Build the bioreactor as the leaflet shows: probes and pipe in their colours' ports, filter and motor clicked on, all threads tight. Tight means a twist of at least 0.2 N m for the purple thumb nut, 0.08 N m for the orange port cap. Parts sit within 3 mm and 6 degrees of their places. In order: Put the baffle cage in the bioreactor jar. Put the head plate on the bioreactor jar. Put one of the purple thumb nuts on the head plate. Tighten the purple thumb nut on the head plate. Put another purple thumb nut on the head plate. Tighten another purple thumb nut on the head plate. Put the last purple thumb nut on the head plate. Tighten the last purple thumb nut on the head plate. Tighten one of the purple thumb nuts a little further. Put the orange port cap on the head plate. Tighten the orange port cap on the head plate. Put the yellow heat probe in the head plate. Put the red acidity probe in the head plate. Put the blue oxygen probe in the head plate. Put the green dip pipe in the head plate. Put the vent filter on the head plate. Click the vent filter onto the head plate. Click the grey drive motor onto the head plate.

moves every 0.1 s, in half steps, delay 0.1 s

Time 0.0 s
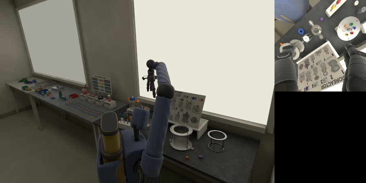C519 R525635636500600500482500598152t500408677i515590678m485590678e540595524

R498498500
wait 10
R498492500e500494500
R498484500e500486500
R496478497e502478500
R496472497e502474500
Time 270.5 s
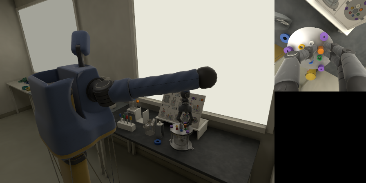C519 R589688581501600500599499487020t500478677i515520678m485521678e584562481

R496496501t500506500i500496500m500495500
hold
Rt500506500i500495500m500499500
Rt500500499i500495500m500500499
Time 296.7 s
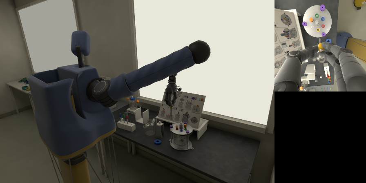C519 R563645588497600499425497434003t500484676i515514678m485506677e576528487

R541510472498504498500
R525516484
R511514492500502498500
hold
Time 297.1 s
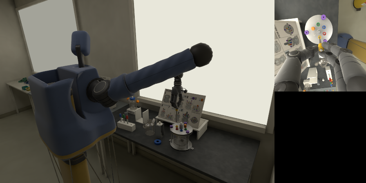C519 R572648583497600499424497436003t500484676i515514678m485506677e576531480

hold
hold
hold
hold
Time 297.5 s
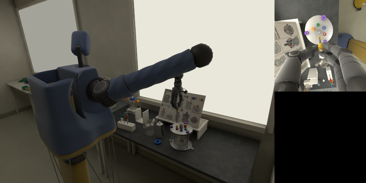C519 R572649583498600499423498436003t500484676i515514678m485506677e576532480

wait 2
R496502501498500500500i500484493m500497499
R495508503496500499500
R495514503496500499500
R495518503
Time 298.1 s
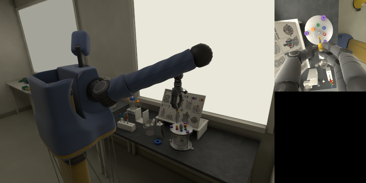C519 R572650583498600497423497436003t500484676i515514678m485506677e576532482

R496518499
R496516499
R496514499
R496516499
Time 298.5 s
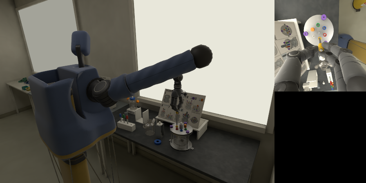C519 R572655583498600497423496436003t500484676i515514678m485506677e578534483

R496516499
R496520499e503508505
R496530501
R496540501
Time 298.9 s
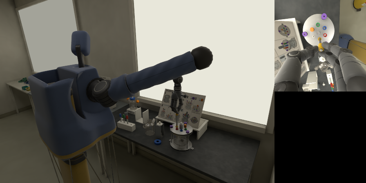C519 R572659583498600496423496436003t500484676i515514678m485506677e578536484

R496548499
R498554500
R498556500
R496556499500500498500m500498500e510530514
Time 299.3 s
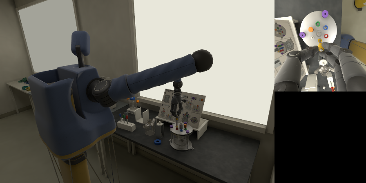C519 R572671583498600496423496436003t500484676i515514678m485506677e581543487

R496548499
R496542501e512542502
R498530500e511546494
R498520498e509540493
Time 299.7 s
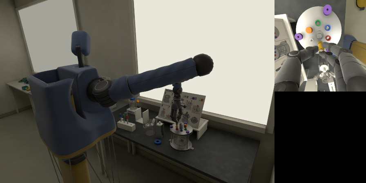C519 R572681583498600496423496436003t500484676i515514678m485506677e582548489

R496510499
R496504501
hold
hold
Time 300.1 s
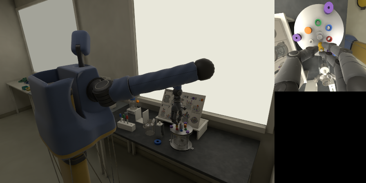C519 R572684583498600497423497436003t500485676i515514678m485506677e584552489

R498498500
hold
hold
Ri500483492m500498499
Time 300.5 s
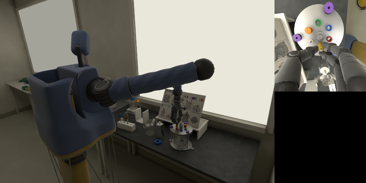C519 R572684583498600497423497436003t500485676i515514678m485506678e584552489

R496496499
hold
hold
hold
Rt500509496i500488495m500499499
